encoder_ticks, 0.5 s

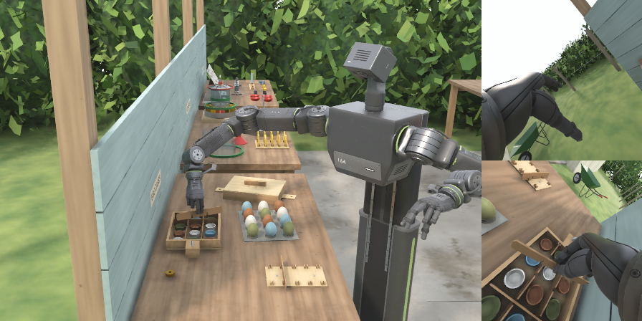R joints 72 76 -92 81 117 -54 -63, 475 -429 108, -8 -9 -99, 55 83 -12, 0, tips 12 32 105, 20 43 106, 6 46 105, -8 35 50, -18 34 45. L joints 125 122 -116 136 61 -36 20, 420 399 322, 57 -5 -82, -81 8 -57, 81, tips 13 11 103, 20 -89 104, 5 -90 105, -8 -34 56, -18 -32 50. Torso joints 786. Base. Camera 1494 976 882, -62 -72 -32, -76 65 0
2867,2908,1007,2975,3379,1429,1329,0,12,32,105,20,43,106,6,46,105,-8,35,50,-18,34,45,3469,3435,729,3598,2744,1642,2276,81,13,11,103,20,-89,104,5,-90,105,-8,-34,56,-18,-32,50,786,0,0,2048

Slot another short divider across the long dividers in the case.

2858,2888,955,2907,3411,1488,1304,0,14,38,104,19,38,104,5,44,104,-8,34,51,-18,34,45,3469,3434,732,3599,2746,1640,2275,81,13,10,103,20,-89,104,6,-90,105,-8,-34,56,-17,-32,51,785,0,0,2048
